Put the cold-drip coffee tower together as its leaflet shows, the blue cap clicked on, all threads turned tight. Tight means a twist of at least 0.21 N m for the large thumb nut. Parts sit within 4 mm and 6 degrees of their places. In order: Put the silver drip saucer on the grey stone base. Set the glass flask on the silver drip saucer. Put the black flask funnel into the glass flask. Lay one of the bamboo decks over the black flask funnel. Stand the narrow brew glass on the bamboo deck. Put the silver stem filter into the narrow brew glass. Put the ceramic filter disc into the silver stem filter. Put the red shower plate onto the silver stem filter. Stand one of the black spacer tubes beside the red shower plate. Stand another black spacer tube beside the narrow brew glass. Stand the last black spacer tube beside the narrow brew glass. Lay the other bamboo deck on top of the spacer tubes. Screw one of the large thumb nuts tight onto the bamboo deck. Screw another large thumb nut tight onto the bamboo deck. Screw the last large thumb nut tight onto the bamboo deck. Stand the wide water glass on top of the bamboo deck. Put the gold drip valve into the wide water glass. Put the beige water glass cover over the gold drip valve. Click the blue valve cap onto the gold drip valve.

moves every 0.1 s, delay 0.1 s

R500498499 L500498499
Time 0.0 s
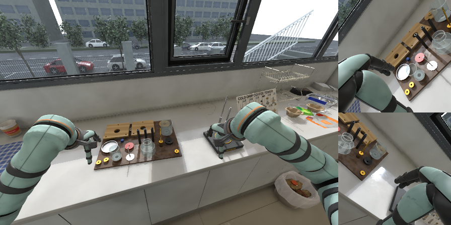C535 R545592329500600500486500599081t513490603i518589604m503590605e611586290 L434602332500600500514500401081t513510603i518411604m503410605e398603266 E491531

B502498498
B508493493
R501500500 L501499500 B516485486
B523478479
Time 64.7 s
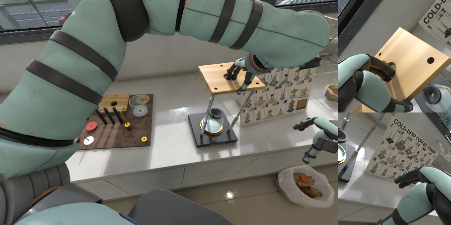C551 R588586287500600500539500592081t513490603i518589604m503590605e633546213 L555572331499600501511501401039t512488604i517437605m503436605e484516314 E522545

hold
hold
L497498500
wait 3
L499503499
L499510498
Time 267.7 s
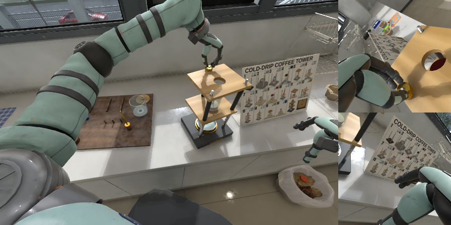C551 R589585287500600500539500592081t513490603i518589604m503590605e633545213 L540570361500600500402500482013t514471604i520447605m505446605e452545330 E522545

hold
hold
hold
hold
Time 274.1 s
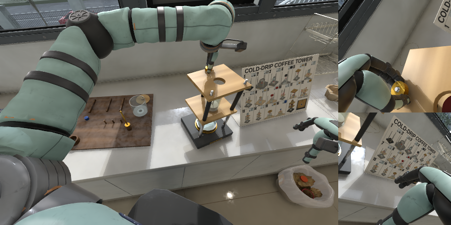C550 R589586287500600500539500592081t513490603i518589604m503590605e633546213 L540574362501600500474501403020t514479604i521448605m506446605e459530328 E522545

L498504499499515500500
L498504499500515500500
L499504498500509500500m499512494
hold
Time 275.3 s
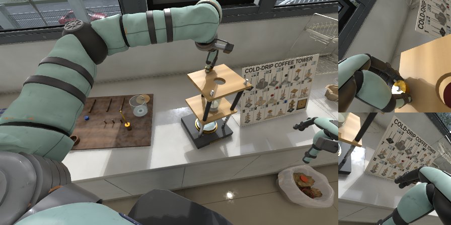C550 R589586287500600500539500592081t513490603i518589604m503590605e633546213 L540574362501600500444501417019t517479604i521447606m504448605e453535329 E522545

L499504499t495470488i496517494
hold
Lt496477492i497513495m500509496
L498502499t499492498i500505499m500504499
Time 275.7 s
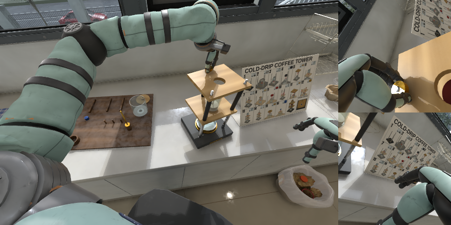C550 R589586287500600500539500592081t513490603i518589604m503590605e633546213 L541574362501600500441501419019t517478604i520447606m504447605e453536330 E522545

L498499500t501501500i501500500m501500500
Lt501502500i501499500m501499500
L498498499i500498500m500498500
L498495498t499501500i500497500m500498500
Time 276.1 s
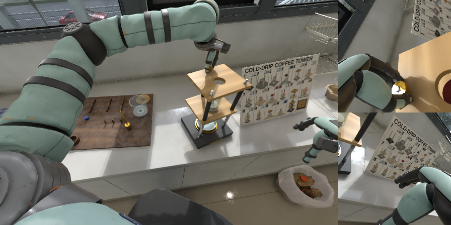C551 R589586287500600500539500592081t513490603i518589604m503590605e633546213 L540573362501600500441500419022t518481604i521446606m504446605e452535329 E522545

L499492498t498505500i500493500m500494500
L499490499t496509500i499488499m501488499
L499490499t496506500i499491499
L499492499t497502500m501494500
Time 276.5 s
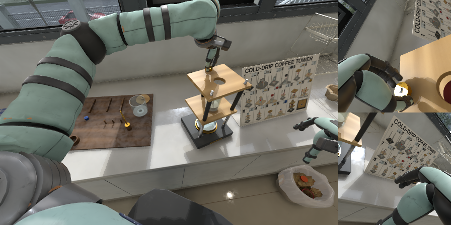C551 R589585287500600500539500592081t513490603i518589604m503590605e633545213 L540571362501600500441500419033t517485604i521439606m504440605e453534329 E522545

L499494499i500499500
Lt499499500
L498498500
Lt499500500
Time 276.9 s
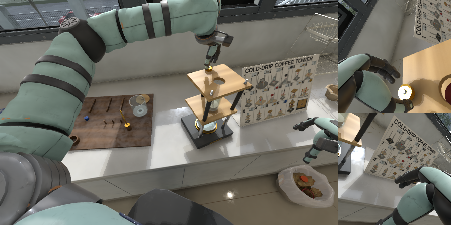C551 R589586287500600500539500592081t513490603i518589604m503590605e633545213 L540569362501600500441500419041t514487604i520434605m505434605e453533329 E522545

hold
L498498499
L496494498500499500500
L491491497500497500500
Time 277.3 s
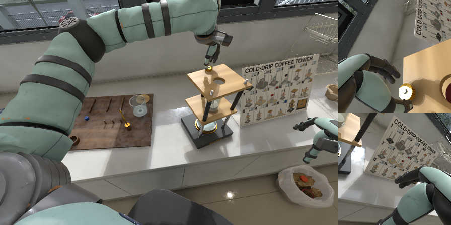C551 R589586287500600500539500592081t513490603i518589604m503590605e633545213 L540569362501600500441500419041t513487604i520434605m505434605e453533329 E522545

L479495495500493500500
L468500493500489500500
L457503491500485500500
L450504489499483500500
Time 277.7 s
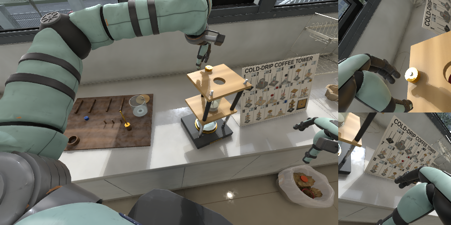C551 R588586287499600500539500592081t513490603i518589604m503590605e633545213 L530568360501600500452501412041t513487604i520434605m505434605e445530328 E522545

L447504489499483501500
L447504490499483501500
L448505490499483500500
L448506490499484501500
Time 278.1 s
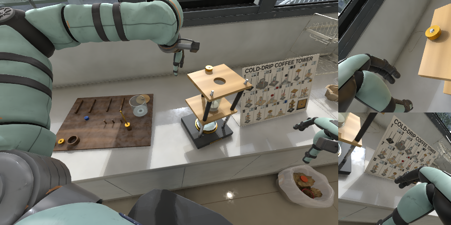C551 R589585287500600500539500592081t513490603i518589604m503590605e633546213 L507570356501600500476501403041t513487604i520434605m505434605e428527324 E522545

L449508490499486501500
L449510489499487501500
L449511489499489501500
L450513489499492501500
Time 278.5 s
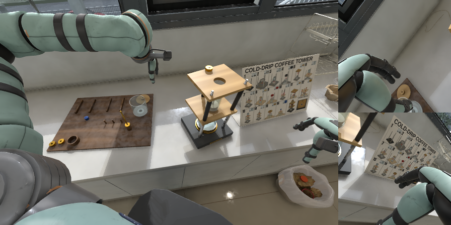C551 R589586287499600500539500592081t513490603i518589604m503590605e633546213 L487574353501600500495500400041t513487604i520434605m505434605e411526315 E522545

L450515489500494501500
L451517489500496501500
L452519489499498500500
L453520489
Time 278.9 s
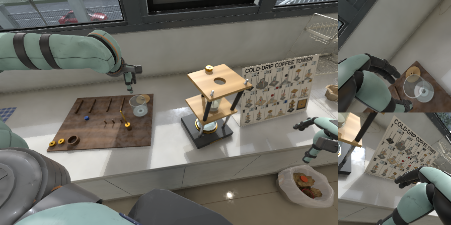C551 R589585287500600500539500592081t513490603i518589604m503590605e634546213 L463582348501600500504500400041t513487604i520434605m505434605e395528302 E522545

L454521489500501501500
L455522489500503501500
L455522490500504500500
L455523490500504500500
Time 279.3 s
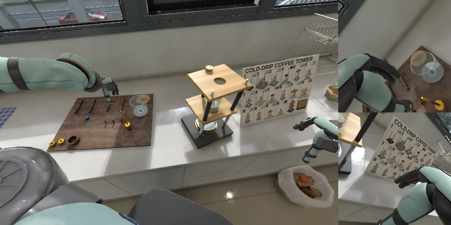C550 R589585287500600500539500592081t513490603i518589604m503590605e634546213 L442592344501600500502500400041t513487604i520434605m505434605e384527283 E522545

L455523489500503500500e492498465
L455523489500503500500
L455523490500504500500
L455523490500504500500
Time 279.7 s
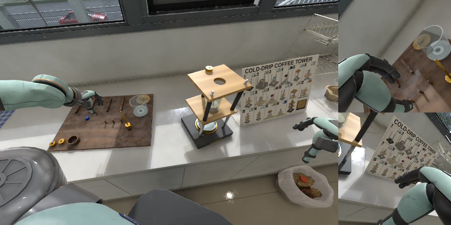C550 R589586288500600500539500592081t513490603i518589604m503590605e634546214 L422604340501600500496500400041t513487604i520434605m505434605e380526267 E522545

L455522490500503500500
L455522490500503500500
L456523489500504501500
L455523489500504501500
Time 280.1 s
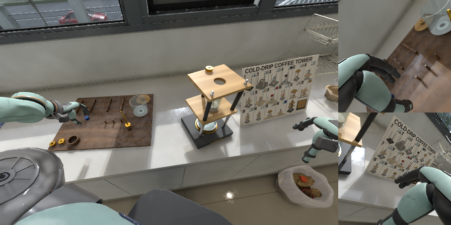C550 R589586288500600500539500592081t513490603i518589604m503590605e634546214 L402615337501600500490500401041t513487604i520434605m505434605e380523261 E522545

L455522490500503500500
L455522490500503500500
L455522490500504500500
L456522490500504500500
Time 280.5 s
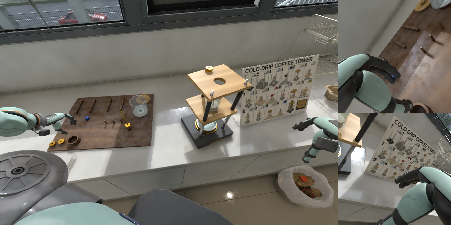C550 R589586288500600500539500592081t513490603i518589604m503590605e634546214 L384624333501600500485500401041t513487604i520434605m505434605e381522267 E522545

L458521491500503500500
L462519491501503501500
L471514493501502501500
L482508496500501501500
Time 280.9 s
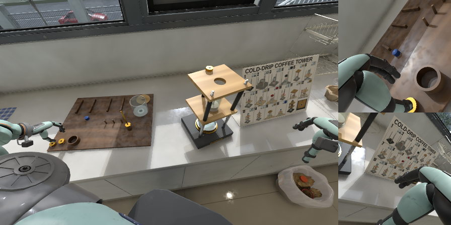C550 R589586288500600500539500592081t513490603i518589604m503590605e634546213 L364635329501600500478500402041t513487604i520434605m505434605e381529277 E522545

L492503498
L498499498
hold
hold
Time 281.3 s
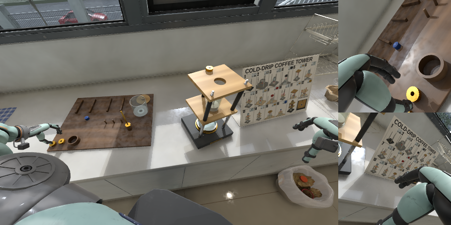C550 R589586288500600500539500592081t513490603i518589604m503590605e634546213 L361637328500600499478499403041t513487604i520434605m505434605e381532280 E522545

hold
hold
L502498499
hold
L501498499
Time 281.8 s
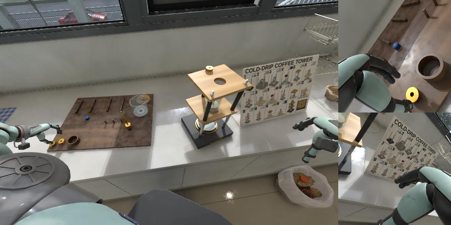C550 R589586288500600500539500592081t513490603i518589604m503590605e634546214 L361637328500600499478499403041t513487604i520434605m505434605e381532280 E522545

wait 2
L500504500501500500500
L500510500
L500514501
L500515500
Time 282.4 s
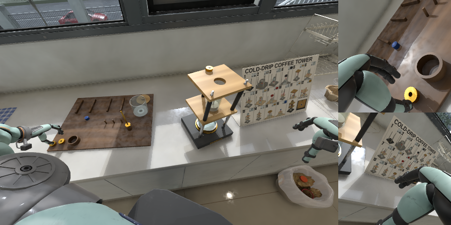C550 R589586288500600500539500592081t513490603i518589604m503590605e634546214 L361640329500600500478500403041t513487604i520434605m505434605e381534282 E522545

L500513499
L500511499
L500509499
L501507499
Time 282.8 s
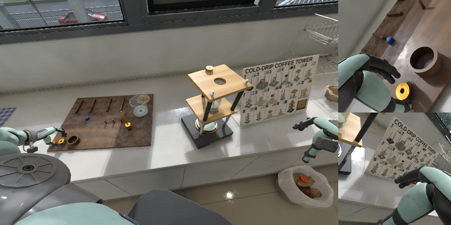C550 R589586288500600500539500592081t513490603i518589604m503590605e634546213 L361646329500600500478500403041t513487604i520434605m505434605e382539287 E522545

L500503499
hold
hold
Lt500497500i500503500m500503500
L501498499t500495500i500505500m500505500
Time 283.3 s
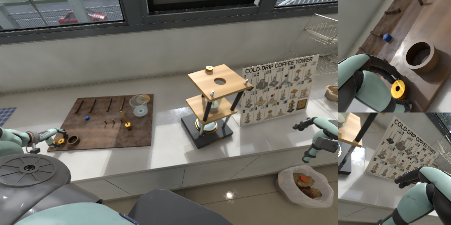C550 R589586288500600500539500592081t513490603i518589604m503590605e634546213 L361649329500600500478500403041t513487604i520434605m505434605e382542288 E522545

hold
Lt500496500i500505500m500505500
Lt500496500i500505500m500505500
Li500505500m500505500
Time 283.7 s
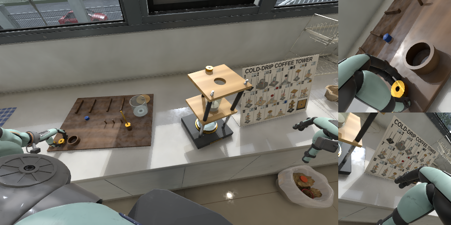C550 R589586288500600500539500592081t513490603i518589604m503590605e634546213 L361649329500600500478500403030t513482604i520440605m505440605e382541288 E522545

Lt500496500i500505500m500505500
Lt500496500i500505500m500505500
Lt500501500i500505500m500499500
Lt500497499i499501499m500502499
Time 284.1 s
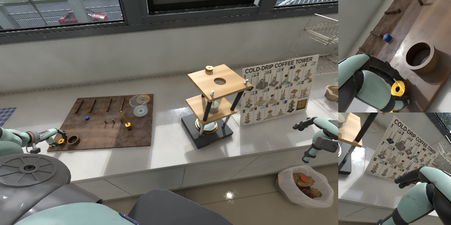C550 R589586288500600500539500592081t513490603i518589604m503590605e634546213 L361649329500600500478500403024t513480605i521445606m505444606e382541288 E522545

Lt500490498i499503499m500504498
Lt501487497m500505498
Lt501491498m500504499
Lt501491498i499504499m500505499
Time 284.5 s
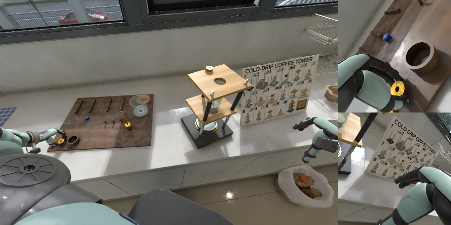C550 R589586288500600500539500592081t513490603i518589604m503590605e634546213 L361649329500600500478500403022t513479604i520445605m505444605e382541288 E522545

Lm500505498
Lt500491498
hold
L500497499
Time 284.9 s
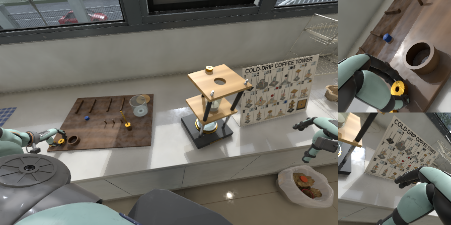C550 R589586288500600500539500592081t513490603i518589604m503590605e634546213 L361649329500600500478500403022t513479604i520445605m506444605e382541288 E522545

L500489499
L502480499
L508474501
L516471502
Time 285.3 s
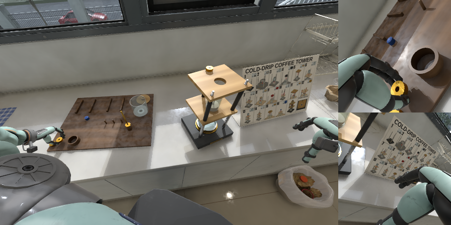C550 R589586288500600500539500592081t513490603i518589604m503590605e634546213 L361645329500600500478500403022t513479604i520445605m506444605e382538285 E522545

L528471504501501500500t500490497i500505498m499506498
L539472507500502500500t500488497i499506498
L545473508500503499500t500486496i499506498m499507497
L546475508500503499500m500507498
